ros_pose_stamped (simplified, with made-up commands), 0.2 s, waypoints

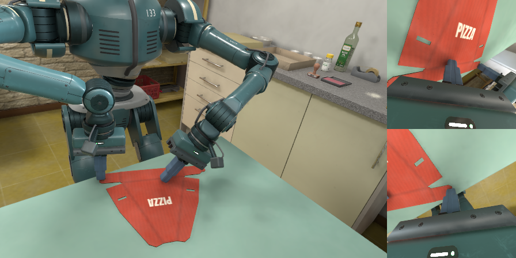R 356 -168 17, 0 -2 -100, -27 -96 2, 0. L 429 -25 15, -16 -56 -81, -22 -78 58, 0. Base. Camera 880 -305 466, -69 53 -49, 54 83 13
right_pose: {position: {x: 0.3557, y: -0.1678, z: 0.0175}, orientation: {x: 0.990, y: -0.138, z: -0.001, w: 0.010}}
right_gripper: {position: 0.0000}
left_pose: {position: {x: 0.4294, y: -0.0250, z: 0.0152}, orientation: {x: 0.943, y: -0.128, z: -0.042, w: 0.304}}
left_gripper: {position: 0.0000}
base: {forward: 0.0000, left: 0.0000, turn_left: 0.000}

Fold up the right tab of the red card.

right_pose: {position: {x: 0.3577, y: -0.1660, z: 0.0126}, orientation: {x: 0.991, y: -0.137, z: 0.002, w: 0.001}}
right_gripper: {position: 0.0002}
left_pose: {position: {x: 0.4313, y: -0.0238, z: 0.0050}, orientation: {x: 0.946, y: -0.126, z: -0.041, w: 0.297}}
base: {forward: 0.0000, left: -0.0001, turn_left: 0.000}
